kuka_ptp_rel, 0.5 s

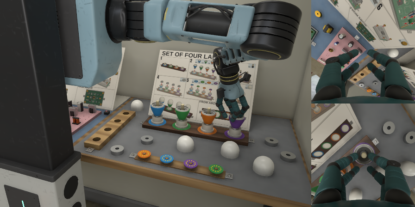R joints 90 106 -114 127 -121 65 -20, 340 -457 102, 21 -18 -96, -64 -77 0, 20, tips 19 -18 131, 19 18 131, -19 17 131, -19 -17 131. L joints 88 50 -89 121 -92 90 26, 398 147 203, 1 0 -100, 70 -71 0, 19, tips 19 18 131, 19 -18 131, -19 -18 131, -19 18 131. Torso joints 741. Base. Camera -517 -469 469, 87 31 -38, 33 -94 1

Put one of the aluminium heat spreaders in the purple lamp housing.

R: PTP_REL {A1 2.91, A2 -0.24, A3 7.17, A4 -4.49, A5 14.38, A6 9.21, A7 -9.75}
R: GRIP(21.5)
L: GRIP(19.2)
